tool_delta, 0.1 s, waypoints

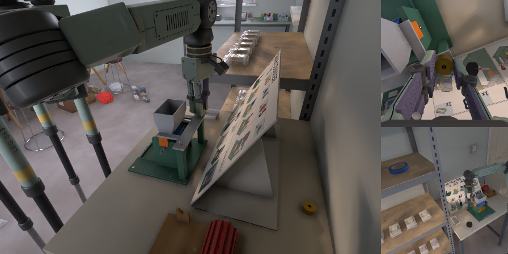R 16 294 564, 0 100 1, 68 -1 74, 25. Base. Camera 435, -3 54 84, 100 5 0

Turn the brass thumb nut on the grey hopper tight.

R501498499501500556491 B499500500
